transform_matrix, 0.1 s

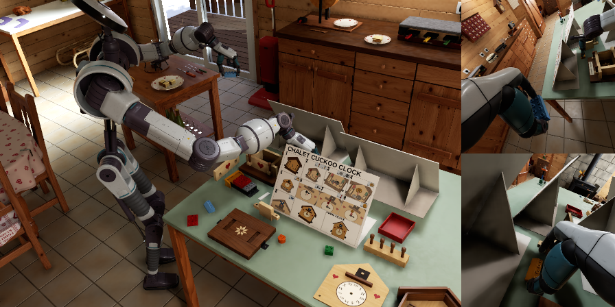R 888 -175 58, 17 16 -97, 69 -73 0, 47, tips 21 12 153, 21 104 155, 9 55 92. L 574 298 353, 1 0 -100, -97 26 -1, 34, tips 22 -24 153, 21 -101 155, 8 -56 78. Base. Camera 446 -1797 1295, 3 82 -58, 99 -10 -9
right matrix: 0.708 0.686 0.170 0.888 0.666 -0.728 0.161 -0.175 0.235 -0.001 -0.972 0.058; gripper: 0.047; thumb: 0.021 0.012 0.153; index: 0.021 0.104 0.155; middle: 0.009 0.055 0.092
left matrix: -0.261 -0.965 0.012 0.574 -0.965 0.261 0.001 0.298 -0.004 -0.011 -1.000 0.353; gripper: 0.034; thumb: 0.022 -0.024 0.153; index: 0.021 -0.101 0.155; middle: 0.008 -0.056 0.078
base: 0.000 0.000 0.000

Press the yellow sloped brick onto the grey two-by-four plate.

right matrix: 0.708 0.686 0.171 0.888 0.667 -0.728 0.160 -0.176 0.234 0.001 -0.972 0.058; index: 0.021 0.105 0.154
left matrix: -0.261 -0.965 0.011 0.574 -0.965 0.261 0.000 0.298 -0.003 -0.011 -1.000 0.352; gripper: 0.019; thumb: 0.024 -0.060 0.143; index: 0.027 -0.064 0.147; middle: 0.008 -0.055 0.079
